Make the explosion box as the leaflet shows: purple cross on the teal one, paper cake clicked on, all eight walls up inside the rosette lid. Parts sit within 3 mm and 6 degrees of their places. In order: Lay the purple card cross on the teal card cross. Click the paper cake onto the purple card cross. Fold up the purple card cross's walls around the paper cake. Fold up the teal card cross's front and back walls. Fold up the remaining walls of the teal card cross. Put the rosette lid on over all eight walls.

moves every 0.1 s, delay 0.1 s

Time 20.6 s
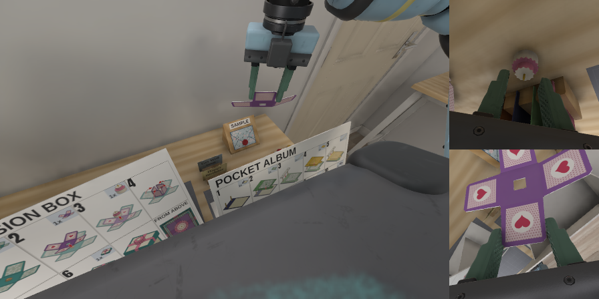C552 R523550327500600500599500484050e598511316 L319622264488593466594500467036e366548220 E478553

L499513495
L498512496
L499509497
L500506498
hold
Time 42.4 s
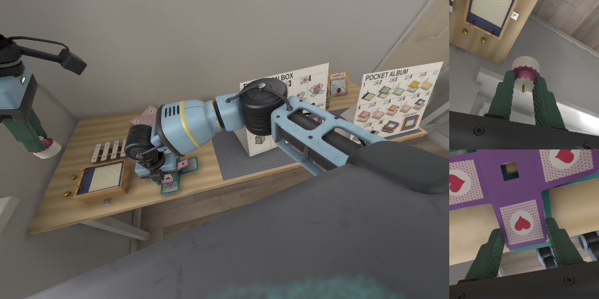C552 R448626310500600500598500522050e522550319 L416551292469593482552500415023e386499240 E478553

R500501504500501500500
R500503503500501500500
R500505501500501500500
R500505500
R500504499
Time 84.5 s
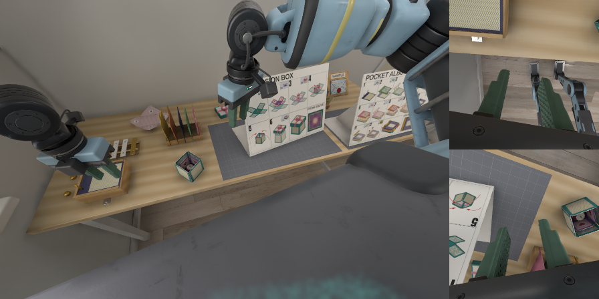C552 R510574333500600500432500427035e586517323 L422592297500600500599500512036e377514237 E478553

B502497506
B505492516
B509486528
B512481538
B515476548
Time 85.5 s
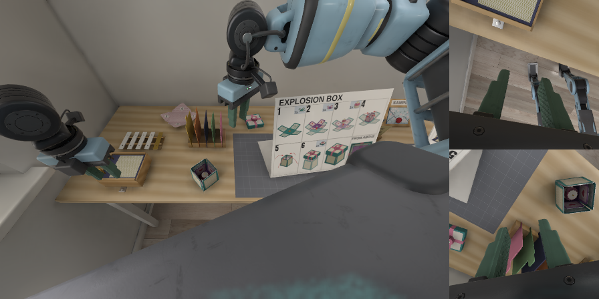C552 R509574333500600500432500427035e588517320 L422592297500600500599500513036e376514239 E478553

B522467568
B521469564
B519471559
B517475552
B514479544
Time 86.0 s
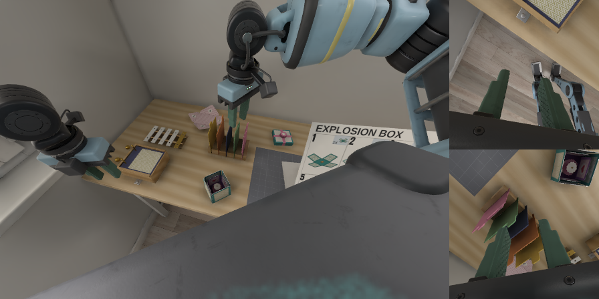C552 R509574333500600500432500427035e587517320 L422592296500600500599500512036e376514238 E478553

B510484534
B507489523
B503494511
hold
hold
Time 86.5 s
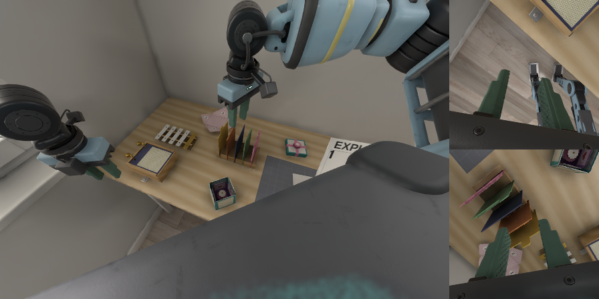C552 R509574333500600500432500427035e586517323 L422592296500600500599500512036e377514237 E478553

hold
hold
hold
hold
hold
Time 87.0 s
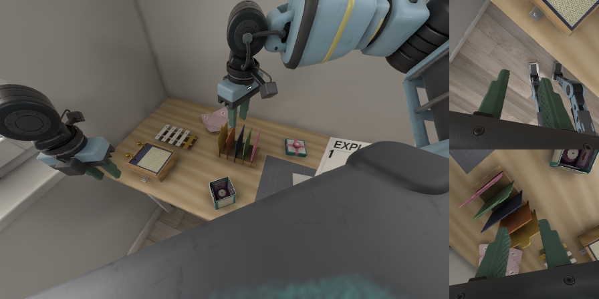C552 R509574333500600500432500427035e586517323 L422592297500600500599500512036e377514237 E478553

R501500500500500500504
R507503502500498500500
R515508505500496500500
R527514510500494500500
R537519513500491500500
R543521514500490500500
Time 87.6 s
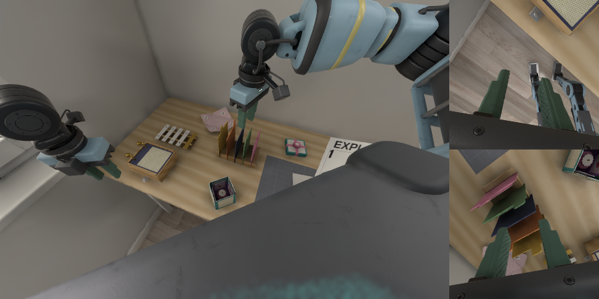C552 R518579337500600500437500422037e592520322 L422592297500600500599500512036e377514237 E478553

R545522515500489500500
R545522516500489500500e535515482
R545522516500489500500e531511481
R545522516500489500500
R544523515500489500500
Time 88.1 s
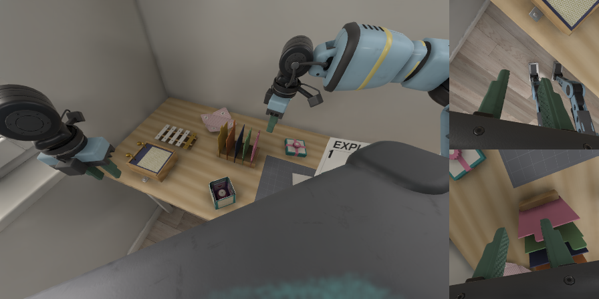C552 R543591346500600500455500411039e611529314 L422592297500600500599500512036e377514237 E478553

R542526515501489499500
R540529514501489499500
R536533512500489500500
R532537511500490500500
R527536510500491500500
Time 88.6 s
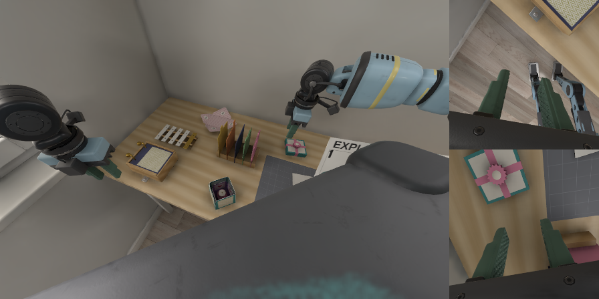C552 R565607353500600500475500403039e623537305 L422592297500600500599500512036e377514237 E478553

R521531508500492500500
R514522505501494500500
R509513503501496500500
R504506501
hold
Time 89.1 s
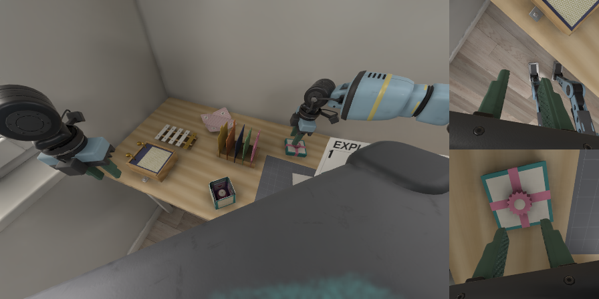C552 R574620356500600500487500401039e625541303 L422592297500600500599500513036e377514237 E478553

R500500500
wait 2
R504502499
R508505498500501500500
R512509498
R513512498500501500500
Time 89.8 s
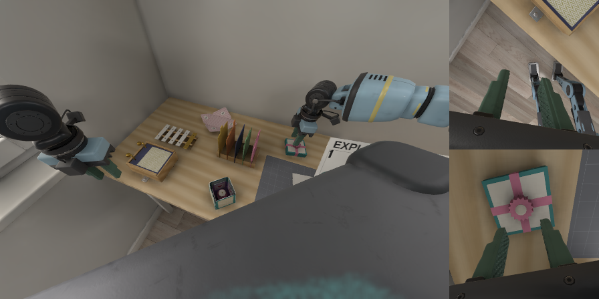C552 R576621356500600500486500401039e625542302 L422592297500600500599500512036e377514237 E478553

R509513498
R504512499
R502509500
R501506500
R500503500
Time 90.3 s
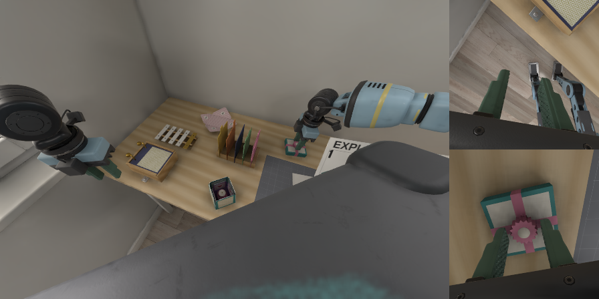C552 R580628355500600500485500401039e626543301 L422592297500600500599500512036e377514237 E478553

hold
hold
R500500500500500500496
Re499496502
hold
R500499500500500500496
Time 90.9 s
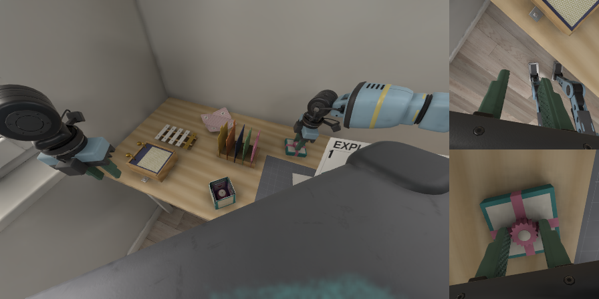C552 R580628355500600500485500401035e626542301 L422592296500600500599500512036e377514237 E478553

hold
R500500500500500500496
hold
R500500500500500500496
hold
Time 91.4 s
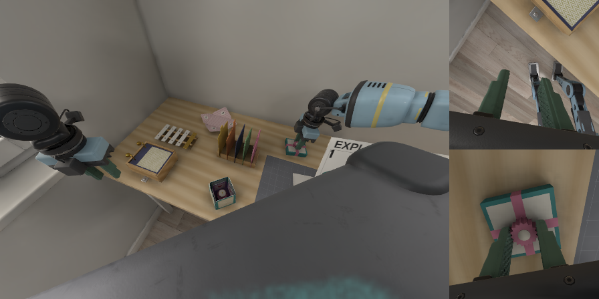C552 R580628355500600500485500401029e626542301 L422591296500600500599500513036e377514237 E478553

R500500500
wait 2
R500493500
R499485500
R494476498500499500500
R487470495500498500500
R475469491500496500500
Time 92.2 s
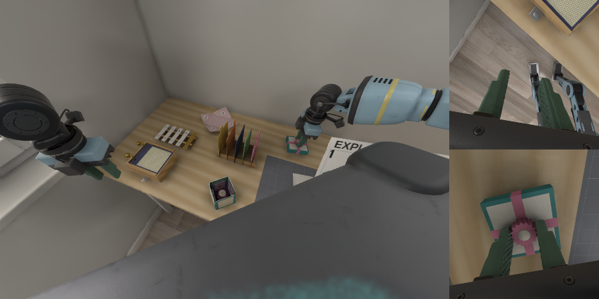C552 R579621355500600500486500401029e627541300 L422591296500600500599500512036e377514237 E478553

R465472487499494500500
R461474483499493500500
R462475480500493500500
R466479476500494500500
R470483471500494500500e491491508
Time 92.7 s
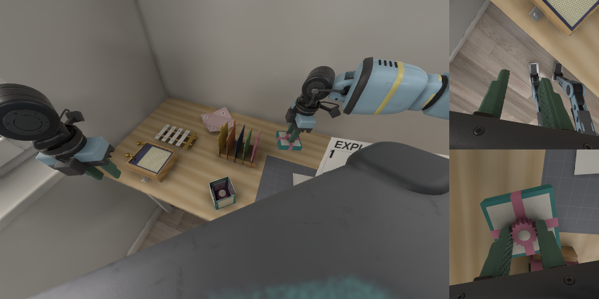C552 R561606347500600500496500400029e624537303 L422591296500600500599500512036e377514237 E478553

R473488464499493500500
R476492459499493500500
R478495456499493500500
R478496456500493500500
R475498461500494500500
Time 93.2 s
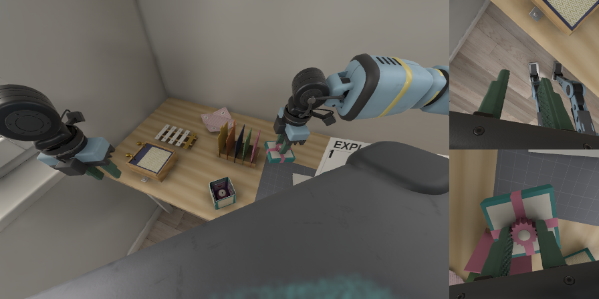C552 R547600326500600500509500400029e621535307 L422592296500600500599500512036e377514237 E478553

R471499467499494500500e476492520
R465501476499493500500e465490526
R460503484500493500500e457492528
R456506491500494500500e452496528
R452507497500494501500e448498525
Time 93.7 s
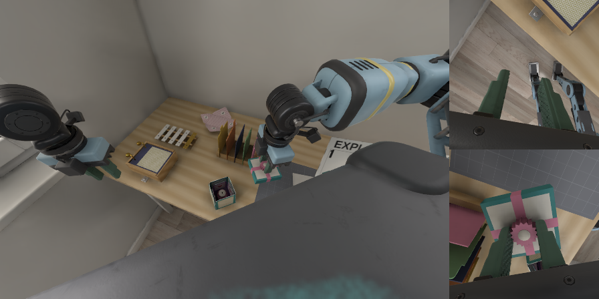C552 R529600310501600500522500402029e604531318 L422592296500600499599500512036e377514237 E478553

R451509499499493501500e447502521
R451506501500493501500e449501516
R456506501500494501500
R464506501500495500500
R475504501
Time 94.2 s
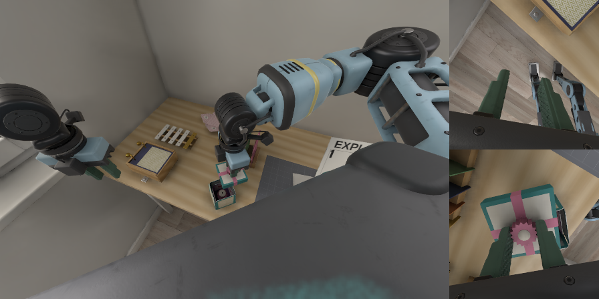C552 R503604309501600500533499406029e576531328 L422591296500600500599500513036e377514237 E478553

R485502500500498501500
R493501500
hold
hold
R502500497
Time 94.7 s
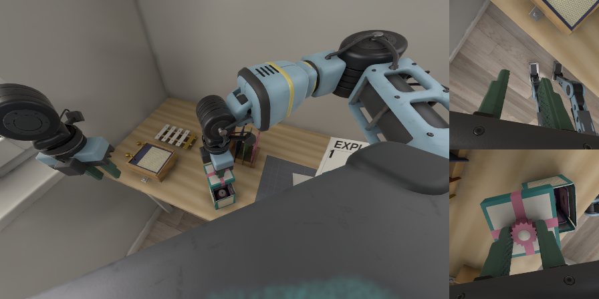C552 R495605309500600500537500407029e568532330 L422591296500600500599500512036e377514237 E478553

R502501494
R504502488
R505503483500501500500
R505503481
R505503483500501500500
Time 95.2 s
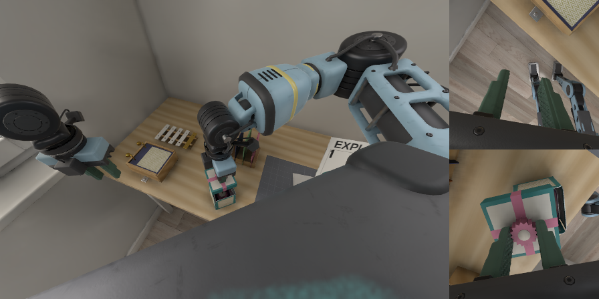C552 R497606304500600500536500407029e568533330 L422591296500600500599500512036e377514237 E478553

R503504489
R501505496
R500507499
R500508500e498501500
R500509500
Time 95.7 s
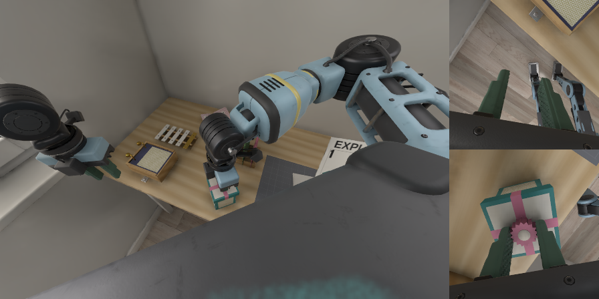C552 R499608299500600500535500406029e567535330 L422591296500600500599500513036e377514237 E478553

R500509501
R500508501
R500504500
R500502500
hold
